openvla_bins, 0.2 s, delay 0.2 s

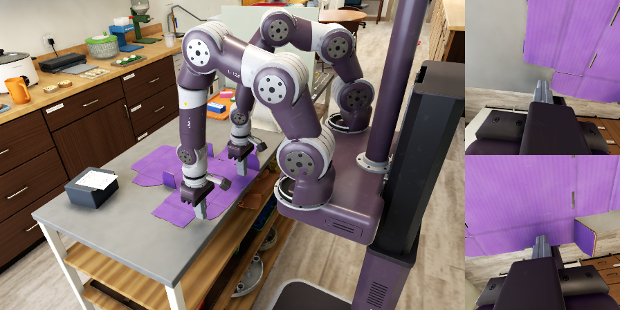R 35 58 1094, 5 85 53, 52 -48 71, 0. L -93 175 921, 5 84 54, 52 -48 71, 0. Base. Camera 673, -5 -84 -53

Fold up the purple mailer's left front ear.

140 126 149 128 128 128 0 130 137 137 128 128 128 1 128 128 128
